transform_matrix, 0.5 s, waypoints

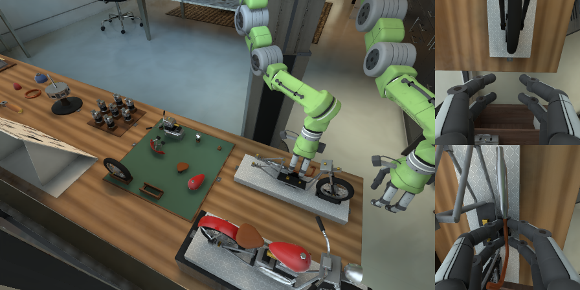R 537 -39 56, 17 -5 -98, -88 44 -18, 4, tips 18 -13 146, 18 7 146, -18 8 147, -18 -12 147. L 679 154 132, 0 0 -100, -91 42 0, 39, tips 19 27 147, 18 -28 146, -18 -27 147, -18 27 146. Base. Camera 989 -327 689, -66 1 -75, -1 100 2
right matrix: -0.439 -0.882 0.173 0.537 -0.898 0.437 -0.051 -0.039 -0.031 -0.178 -0.984 0.056; gripper: 0.004; thumb: 0.018 -0.013 0.146; index: 0.018 0.007 0.146; middle: -0.018 0.008 0.147; ring: -0.018 -0.012 0.147
left matrix: -0.425 -0.905 0.001 0.679 -0.905 0.425 -0.004 0.154 0.003 -0.002 -1.000 0.132; gripper: 0.039; thumb: 0.019 0.027 0.147; index: 0.018 -0.028 0.146; middle: -0.018 -0.027 0.147; ring: -0.018 0.027 0.146
base: 0.000 0.000 0.000

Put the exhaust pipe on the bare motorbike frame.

right matrix: -0.439 -0.882 0.171 0.537 -0.898 0.437 -0.050 -0.039 -0.031 -0.175 -0.984 0.053; gripper: 0.009; thumb: 0.018 -0.016 0.146; index: 0.018 0.010 0.146; middle: -0.018 0.011 0.146; ring: -0.018 -0.014 0.146
left matrix: -0.425 -0.905 0.000 0.680 -0.905 0.425 -0.003 0.154 0.003 -0.002 -1.000 0.132; index: 0.018 -0.027 0.147; middle: -0.018 -0.027 0.146
